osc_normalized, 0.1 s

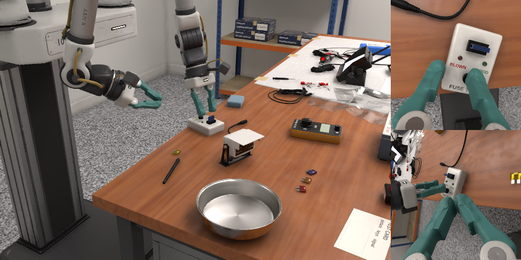R 364 -41 119, 59 66 -47, 31 -72 -62, 0. L 409 132 48, 34 -11 -93, -30 -95 0, 25. Camera 867 -736 449, -45 79 -43, 87 50 0

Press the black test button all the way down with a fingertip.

[0.000, 0.000, 0.000, 0.000, 0.000, 0.000, 0.99, -0.002, 0.004, -0.013, 0.000, 0.000, 0.000, 0.31]
